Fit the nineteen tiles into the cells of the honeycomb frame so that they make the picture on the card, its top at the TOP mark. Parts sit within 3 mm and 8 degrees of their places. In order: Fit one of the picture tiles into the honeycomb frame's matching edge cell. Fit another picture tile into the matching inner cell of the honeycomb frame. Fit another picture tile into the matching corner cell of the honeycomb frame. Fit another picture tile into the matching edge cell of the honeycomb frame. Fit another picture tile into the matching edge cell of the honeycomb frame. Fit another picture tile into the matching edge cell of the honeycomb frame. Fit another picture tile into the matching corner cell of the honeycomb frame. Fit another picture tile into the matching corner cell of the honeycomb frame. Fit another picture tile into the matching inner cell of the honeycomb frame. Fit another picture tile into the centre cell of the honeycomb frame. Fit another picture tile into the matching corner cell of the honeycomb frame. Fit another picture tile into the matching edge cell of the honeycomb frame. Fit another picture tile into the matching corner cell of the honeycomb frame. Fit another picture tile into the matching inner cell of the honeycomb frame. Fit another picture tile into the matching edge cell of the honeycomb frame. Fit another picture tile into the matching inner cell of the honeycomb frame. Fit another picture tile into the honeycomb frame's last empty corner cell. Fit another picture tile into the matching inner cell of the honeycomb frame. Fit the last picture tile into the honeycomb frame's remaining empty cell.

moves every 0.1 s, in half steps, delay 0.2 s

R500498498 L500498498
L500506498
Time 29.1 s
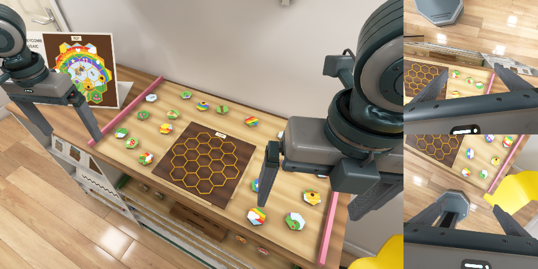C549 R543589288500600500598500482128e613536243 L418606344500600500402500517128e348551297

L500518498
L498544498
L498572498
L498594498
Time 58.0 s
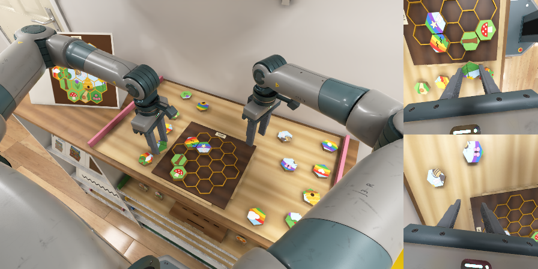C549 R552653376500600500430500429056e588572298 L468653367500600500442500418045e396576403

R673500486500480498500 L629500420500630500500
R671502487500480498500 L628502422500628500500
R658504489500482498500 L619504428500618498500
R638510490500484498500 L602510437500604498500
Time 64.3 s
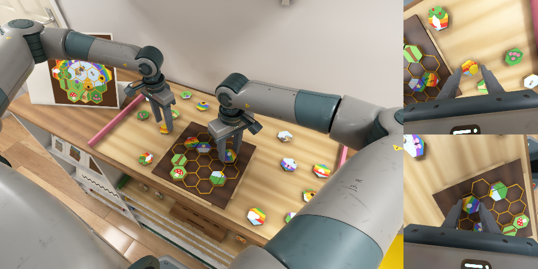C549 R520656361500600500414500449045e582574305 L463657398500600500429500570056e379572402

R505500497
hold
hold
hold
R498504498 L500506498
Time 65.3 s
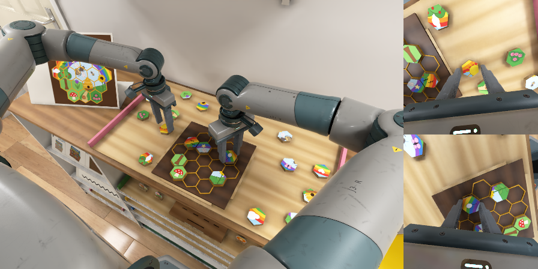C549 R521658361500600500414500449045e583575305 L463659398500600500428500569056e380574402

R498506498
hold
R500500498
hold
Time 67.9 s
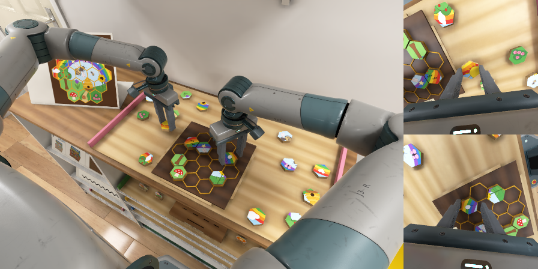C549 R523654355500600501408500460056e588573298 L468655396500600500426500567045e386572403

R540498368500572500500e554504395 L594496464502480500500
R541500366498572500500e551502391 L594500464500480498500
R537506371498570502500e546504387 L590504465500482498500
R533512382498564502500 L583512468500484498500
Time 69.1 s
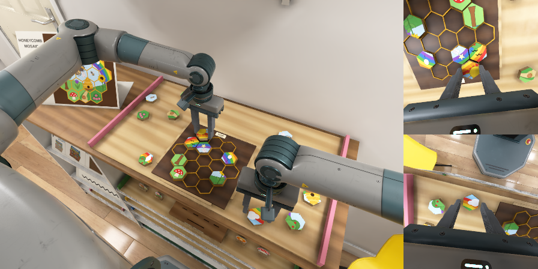C549 R536657311500600500409500541056e604576262 L500656385500600500413500549045e417574401

hold
hold
R496498501 L496498499
hold
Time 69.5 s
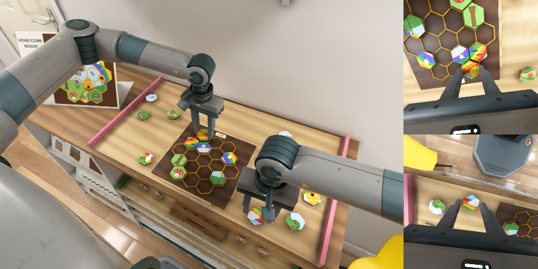C549 R537656311500600500409500541056e604576262 L500656385500600500413500549045e417574401

L496498501
hold
hold
hold
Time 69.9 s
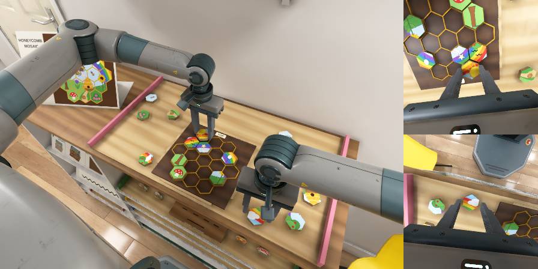C549 R536656312500600500409500540056e604576262 L500656385500600500413500549045e417574401

R496508499 L496504499
R496518499 L496512499
R498522500 L496516499
R498522500 L496516499
R498518500 L496512499
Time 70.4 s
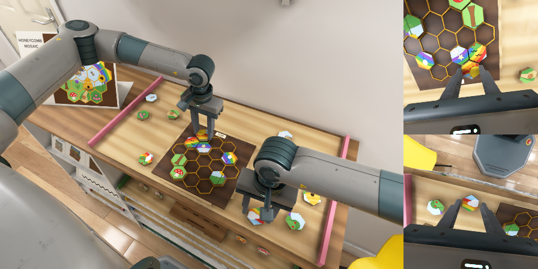C549 R536658312500600500409500540056e603577262 L499658385500600500413500549045e417574401

R498514500 L496510499
R498508500
hold
hold
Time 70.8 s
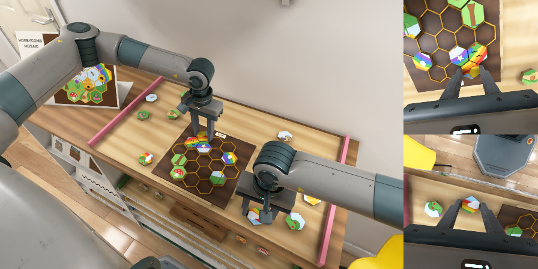C549 R536662312500600500409500540056e603580262 L499660385500600500413500549045e417576401

L497500497
hold
hold
R498498500500500500479 L497498497500500502511
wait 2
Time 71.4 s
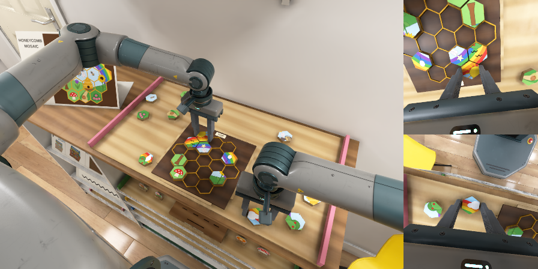C549 R536662312500600500409500540056e603580262 L499660386500600501413500549046e417576401

L498498500
R496490499 L498492500
R496476499 L498482500
R494462507500490500500 L496470507
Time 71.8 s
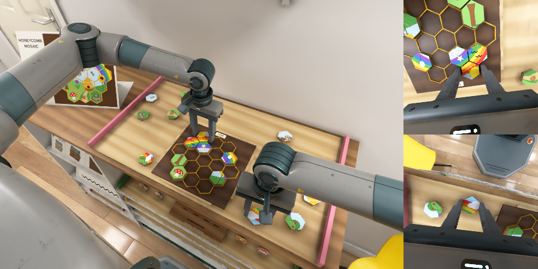C549 R536662312500600500409500540045e603580262 L499660385499600500413499549056e417576401

R494456517500474498500 L492464517
R491460533500452498500e494468536 L486466534
R485470550500428500500e489470551 L481476549
R481480567500408500500e481472567 L477484567
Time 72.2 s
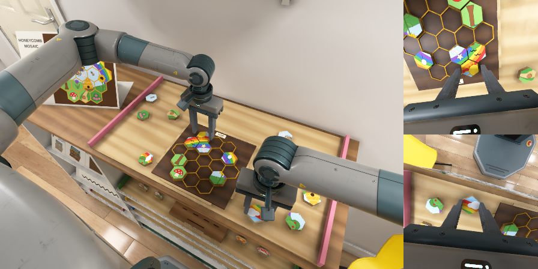C549 R536656313500600500405500532045e603576265 L499656387500600500413499549056e416573401

R478490579500390500500 L474492578500498500500
R477494585500378500500 L472494586
R474496588500372500500 L470496588
R474498588502372500500e463488580 L469498589
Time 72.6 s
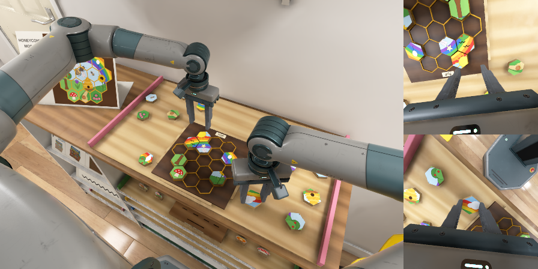C549 R533653325500600500402500478045e599572277 L495653398499600500413499549056e411572402

R474498588502372500500 L469498589
R476498589502370500500 L469498589502498498500
R476498589502370500500 L469498589
R475496591502370500500e455494572 L471498590
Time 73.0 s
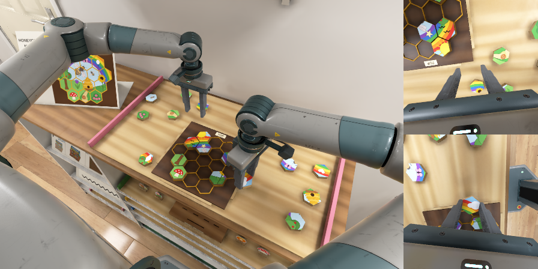C549 R529653338500600499437499423045e595570287 L491653412499600500413500548056e408572403

R475498591502370500500e455494570 L472498588
R478498589502372498500e454494566 L472498588
R477502585502372498500 L472502586500498500500
R478506579502382498500 L474506580
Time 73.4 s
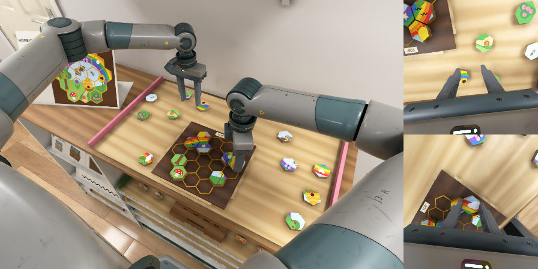C549 R525653356500600499518499402045e586569301 L486653430500600500412500548056e405573403

R482510570502396500500 L476510570
R486514554502420500500 L482512553
R490514537502444500500 L488512536
R493510521500466500500 L493508521
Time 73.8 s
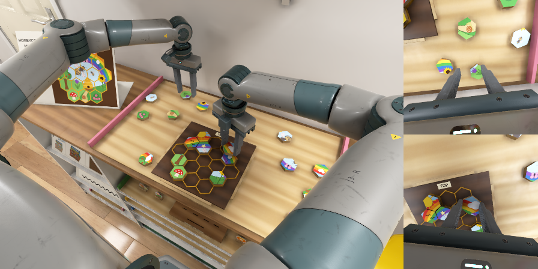C549 R521655369500600500575500434045e579570310 L481655443500600499412500547056e407575402

hold
hold
R498498498502498498500
hold
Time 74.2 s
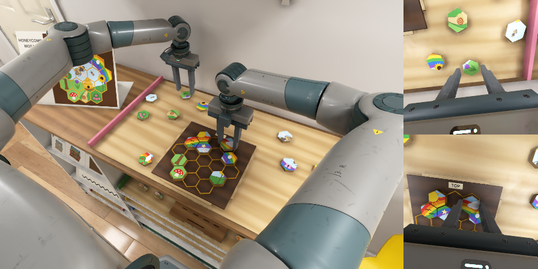C549 R521657373500600500587500450045e577571312 L480656447500600499412500547056e408575402

hold
R500498498500500500500
hold
hold
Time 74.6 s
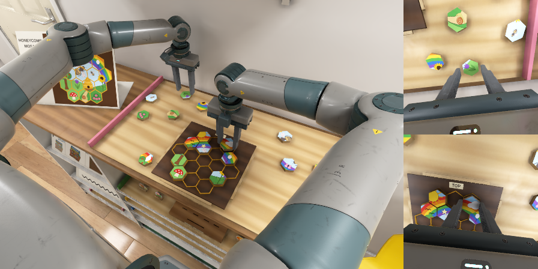C549 R520657373500600500587500451045e577571312 L480656447500600500412500547056e408575402

hold
L501498496
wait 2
R500506498 L499506496
R500512498 L499514496
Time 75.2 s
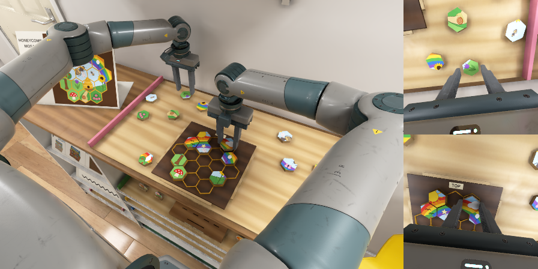C549 R520657373500600500587500451045e577571312 L480657447500600500412500547056e409575402

R500518498 L499520496
R500516498 L498522498
R500514498 L498518498
R498510498 L500514498
